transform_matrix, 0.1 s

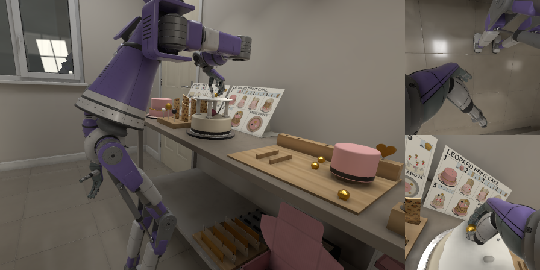R 473 99 1016, -1 1 -100, 96 -27 -1, 17, tips 15 32 123, 23 62 125, 6 64 124, -10 43 55. L -191 225 534, -69 -60 -40, -40 -14 90, 96, tips 15 12 123, 21 -106 124, 4 -106 125, -13 -107 122. Base. Camera -303 -889 1079, 56 79 -24, 82 -57 6
right matrix: 0.270 0.963 -0.007 0.473 0.963 -0.270 0.007 0.099 0.004 -0.009 -1.000 1.016; gripper: 0.017; thumb: 0.015 0.032 0.123; index: 0.023 0.062 0.125; middle: 0.006 0.064 0.124; ring: -0.010 0.043 0.055
left matrix: 0.605 -0.401 -0.688 -0.191 -0.783 -0.144 -0.605 0.225 0.143 0.905 -0.402 0.534; gripper: 0.096; thumb: 0.015 0.012 0.123; index: 0.021 -0.106 0.124; middle: 0.004 -0.106 0.125; ring: -0.013 -0.107 0.122
base: 0.000 0.000 0.000

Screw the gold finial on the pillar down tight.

right matrix: 0.706 0.708 -0.004 0.473 0.708 -0.706 0.000 0.099 -0.003 -0.004 -1.000 1.015; gripper: 0.001; thumb: 0.018 0.057 0.113; index: 0.021 0.048 0.120; middle: 0.006 0.052 0.118; ring: -0.010 0.042 0.056
left matrix: 0.605 -0.403 -0.687 -0.192 -0.783 -0.145 -0.604 0.225 0.144 0.904 -0.403 0.534
